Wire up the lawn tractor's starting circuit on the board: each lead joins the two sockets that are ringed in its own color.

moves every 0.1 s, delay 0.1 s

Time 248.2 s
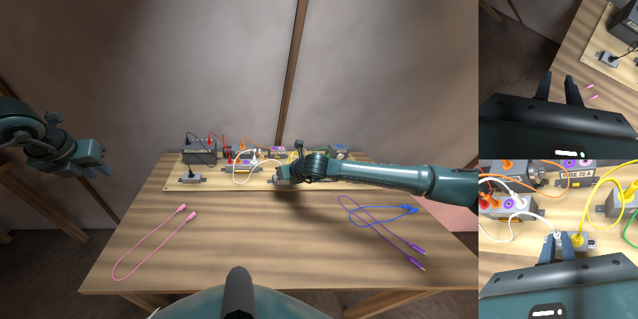C538 R540609372481572567596501527013e609549293 L403574334489590542597500526026e365537252 E500538

R500509499499501500500
R500511499
R500512499
R500514499 L500501501
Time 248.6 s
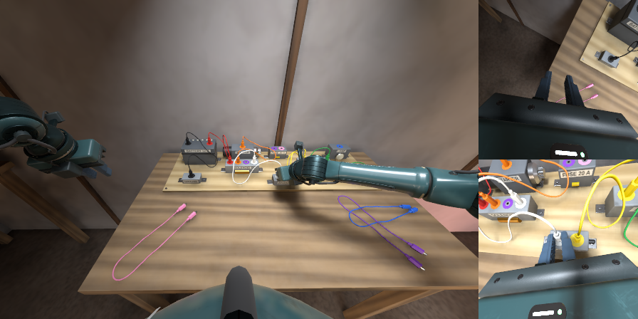C537 R540610372482571568597501526013e609550293 L403574334489590542597500526026e366537252 E500538

R500516499
R500518499
R500517498
R500519498
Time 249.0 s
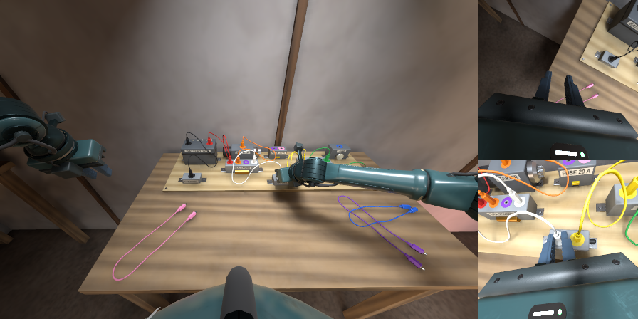C537 R540611372481571568597500526013e609551293 L403574335489590542597500526026e365537252 E500538

R500521498
R500524498
R500502502499500500500
hold
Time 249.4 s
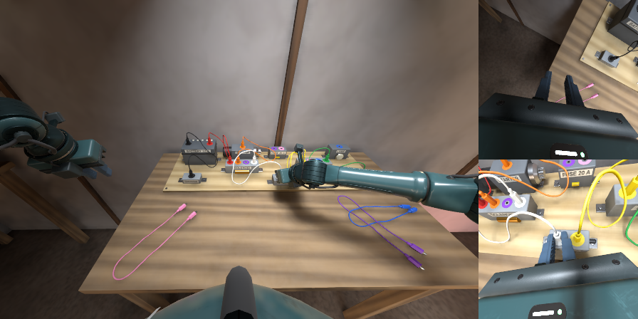C537 R540611372481569570597500526013e609552293 L403574335489590542597500526026e366537253 E500538

hold
hold
hold
hold
R500500502
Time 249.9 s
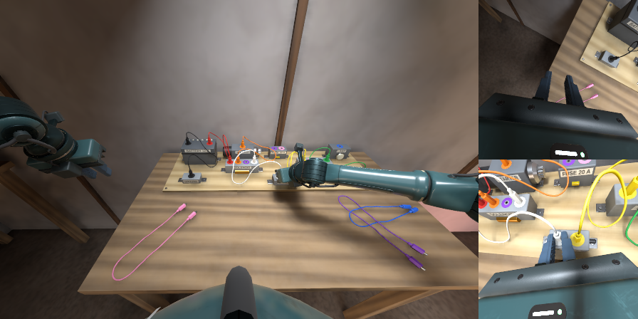C538 R540611372481570569597500526013e609551292 L403574334489590542597500526026e365537252 E500538

R500498502
hold
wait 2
R500498501501500500510
R500498501501500500508
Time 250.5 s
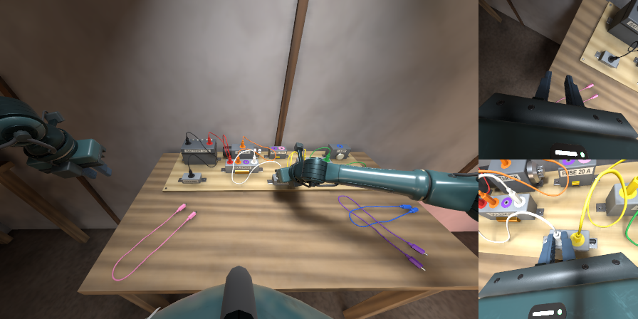C538 R540611372481571568597501526013e609551292 L403574334489590541597500526026e365537252 E500538

hold
hold
R501495496 L501502500499498500500
R503486489499501500500 L504505499497494499500
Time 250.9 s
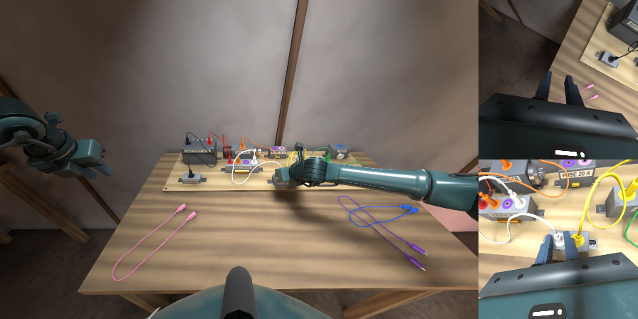C538 R540610372481570569597500526021e609551292 L403574334489590541597500526026e365537252 E500538

R508476481498504499500 L507507498494490498500
R514470475495507499500 L509509498492486497500
R523469473493510499505 L509510498492484497500
R532472474493511499500 L510511498492483496500
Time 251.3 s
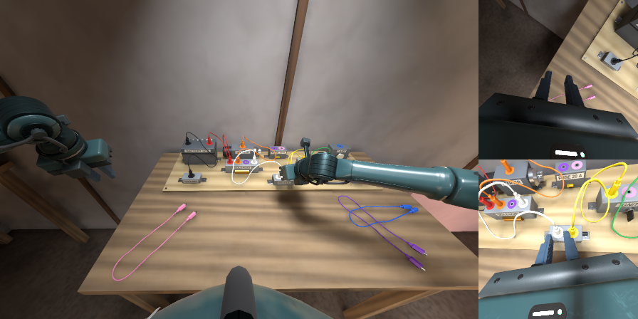C538 R544601365486573567598500521021e614546288 L405576334486593533592500539026e367536258 E500538

R538477476493511499500 L511511498492483495500
R541480477493510499500 L512511498493484495500
R543481477493510500500 L511510498493484495500
R543481477492511500500 L511510498493483494500
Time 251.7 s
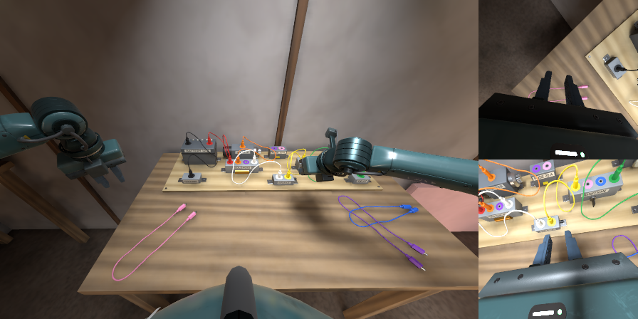C538 R559591354497579561600500505026e622540278 L410581333486597519580500560026e370536266 E500538

R542480478492511500500 L512510498493483493500
R541480478493510500500 L512510499494484493500
R541480477493510501500 L512510499495484493500
R542481477493511501500 L512510499495484493500
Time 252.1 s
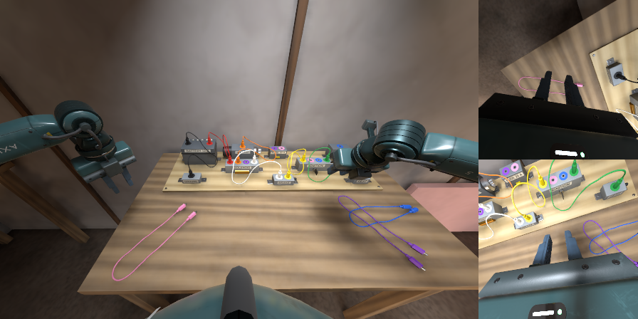C538 R577582344505585553599500490026e629537264 L415585332493600506563500578026e372537271 E500538

R538482480493510501500 L513510499495484492500
R531485483494508501500e502499488 L513509500496483492500e502500503
R520491489496505501500 L512509500497483492500
R509497495 L513510500497484492500
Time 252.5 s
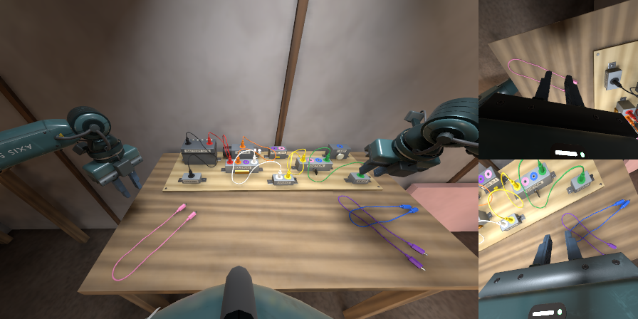C538 R592575336510590543597500476026e632537253 L420590332503600498542500591026e373539273 E500538

L513510500497484491500
R500500500 L513509501498484491500
R500500500 L512509501499483491500
L513509501499484491500
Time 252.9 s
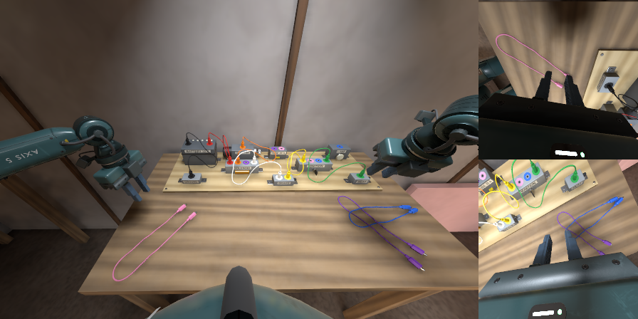C538 R595574334510590541597501474026e632537251 L426594332516599497519500598026e373541273 E500538

L513509501499484491500
L513509502500484490500
L512509502501483490500
L512509502502483491500
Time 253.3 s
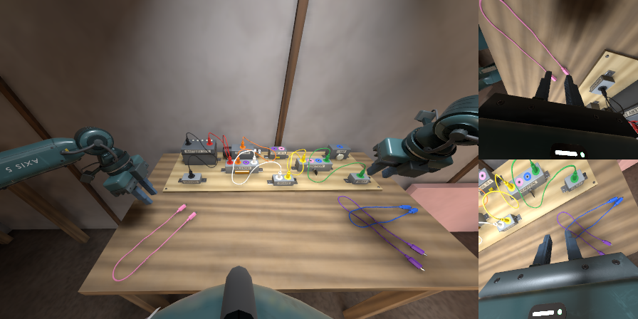C538 R595574334511590541597501474026e632537251 L431598333528596500498500600026e372543271 E500538

L513508502502484491500
L512508502502484491500
L511509503503484492500
L511509503504484492500
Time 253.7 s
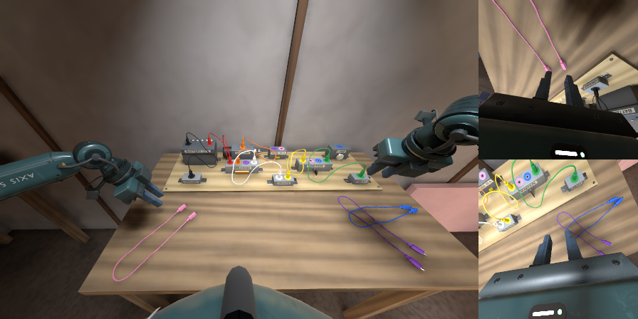C538 R595574334511590542597501474026e632537251 L437602334541590513470500596026e370545266 E500538

L511509504504483492500
L510509504504483492500
L509510504505484492500
L507511505505484493500
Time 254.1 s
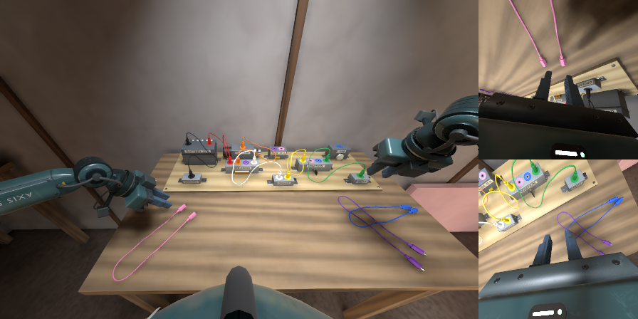C538 R595574334511590542597501474026e632537251 L441606335546584528448500585026e369547263 E500538

L506511505506484493500
L505511506506484493500
L504510505506485494500
L503509504505488495500
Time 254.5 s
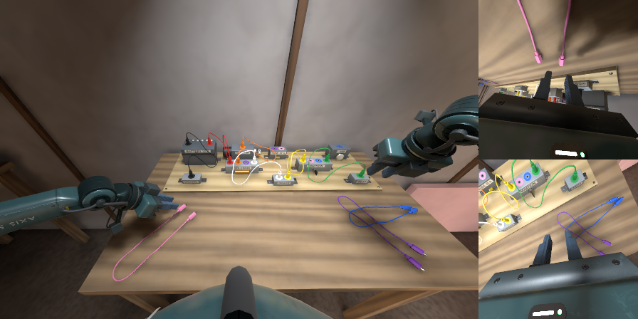C538 R595574334511590542597501474026e632537251 L444611338546576546429500570026e368549261 E500538

L502508504503492496500e501504502
L502509504502495498500
Re500496500 L502508503e500503503
L501506501
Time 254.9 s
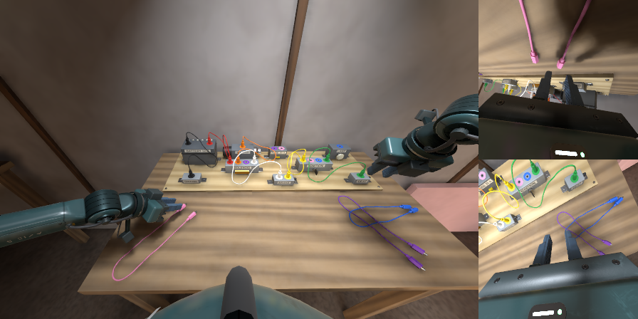C538 R595574334511590541597501474026e632537251 L445614340543571556420500560026e369551261 E500538

L500503501
L500502501
hold
hold
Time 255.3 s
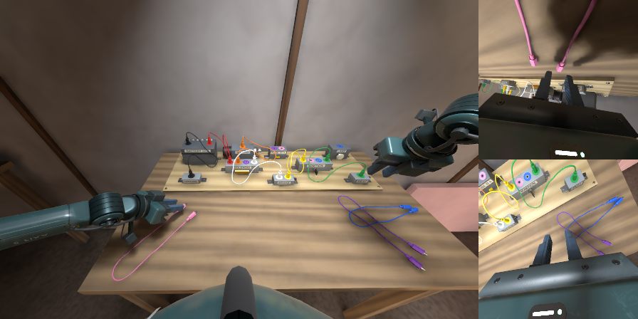C538 R595574334511590542597501474026e632536251 L445616340542571557420500560026e369552262 E500538

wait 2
L501502502
L502505504
L502508505
L502510504
